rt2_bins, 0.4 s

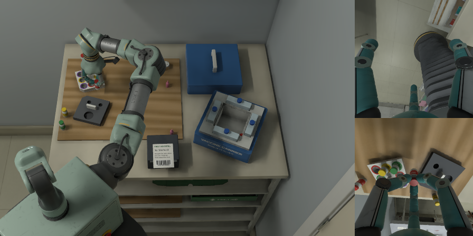R 485 -496 935, 0 1 -100, -36 93 1, 13, tips 0 -14 146, 12 7 146, -13 7 146. L 449 56 1085, 0 0 -100, 0 -100 0, 142, tips 0 82 147, 71 -41 147, -71 -41 147. Base. Camera -449 110 2362, 34 -42 -84, -74 -67 4

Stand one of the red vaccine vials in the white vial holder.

0 156 125 116 128 128 132 255 128 128 128 128 128 128 128 128 128 128 128 128 128 128 128 0 128 128 128 128 128 128 128 128 128 128 128 128
